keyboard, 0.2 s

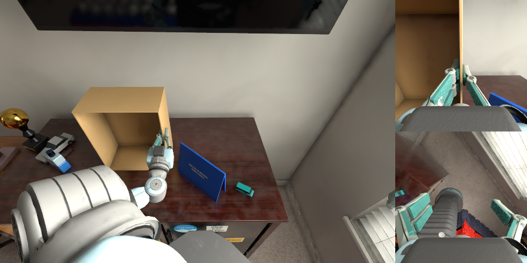R 525 445 150, 0 100 0, 71 0 -70, 120. L -127 500 491, -1 -4 100, 100 0 1, 4. Camera 711, 0 71 70, 100 0 0

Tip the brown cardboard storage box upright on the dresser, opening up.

L> r16 w18 k7 x4
